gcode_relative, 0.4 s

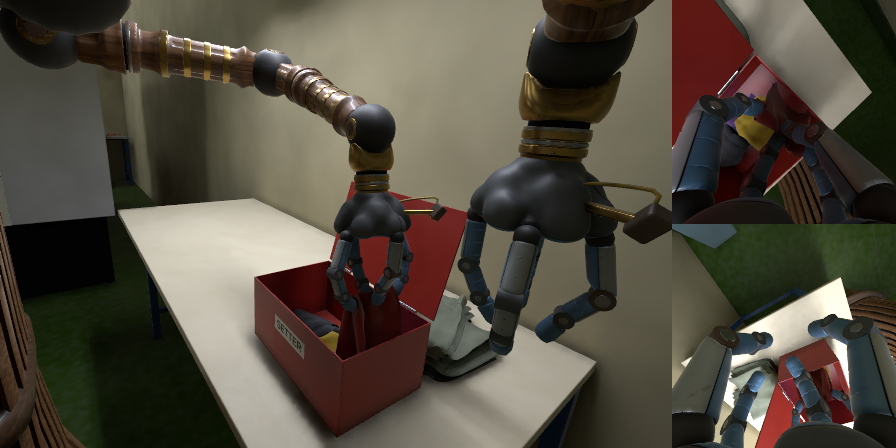R 443 -573 298, 0 0 -100, -25 97 0, 33, tips 0 -35 179, 58 0 179, 0 17 179, -57 0 179. L 466 -341 214, -2 -17 -98, -7 -98 17, 0, tips 0 8 180, 52 0 179, -2 -12 179, -52 0 179. Base. Camera 55 -698 496, 63 72 -28, 76 -64 6

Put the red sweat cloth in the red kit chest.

T2 G91 G1 X-0.7 Y-7.0 Z-35.2 A-3.4 B0.3 C-0.1 S0.5
